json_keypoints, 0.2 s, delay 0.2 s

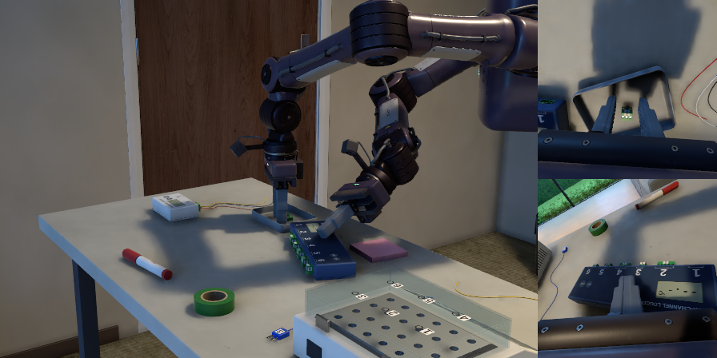R 420 334 45, 58 68 -45, 61 -73 -31, 0. L 531 179 18, 0 0 -100, 35 -94 0, 30. Camera 288 1534 474, 19 -95 -27, -98 -19 0
{"right": {"points": [350.8, 252.0, 99.4, 413.8, 341.0, 48.3, 426.0, 326.5, 42.0]}, "left": {"points": [531.2, 179.8, 138.2, 539.7, 156.0, 18.3, 522.4, 202.7, 18.1]}}

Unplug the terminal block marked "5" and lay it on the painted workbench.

{"right": {"points": [353.6, 252.0, 84.4, 414.3, 339.0, 27.4, 426.5, 324.2, 21.3]}, "left": {"points": [531.7, 181.8, 150.6, 539.1, 160.2, 30.6, 523.6, 202.2, 30.5]}}
